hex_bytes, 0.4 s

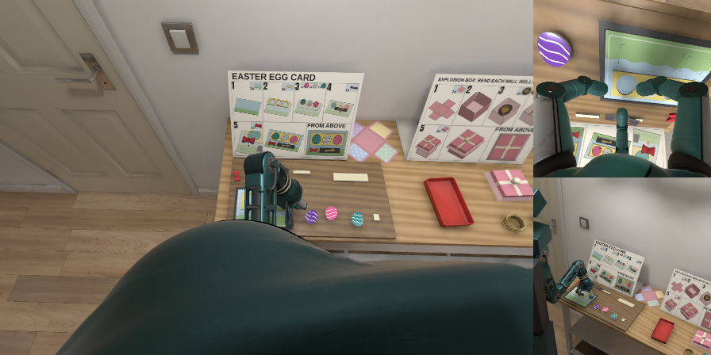R 47 759 318, -2 99 16, -92 -8 38, 45, tips 0 -31 137, 27 15 137, -26 15 137. Base. Camera 811, 0 88 47, 100 0 0

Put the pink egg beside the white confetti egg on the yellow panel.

6DD39D7CF8A6807B2EB0F800800800800800800800800800800800800
